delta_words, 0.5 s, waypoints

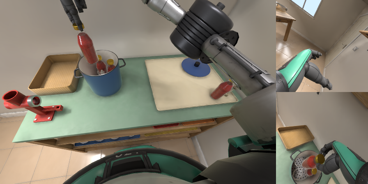R -216 170 415, 1 100 -1, -56 1 83, 29, tips 15 24 124, 23 68 125, 6 67 125, -10 43 56, -22 42 51. L -647 286 58, -60 33 73, 78 1 63, 96, tips 15 12 123, 21 -106 124, 4 -106 125, -13 -107 122, -28 -104 102. Base. Camera 541, 1 82 57, 100 -1 0

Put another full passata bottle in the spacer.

R left 34 up 1 near 1 tipaway 0 close 14t502527491i498485495m500487495r500500500l501499501 L right 1 tipaway 0 B500500500
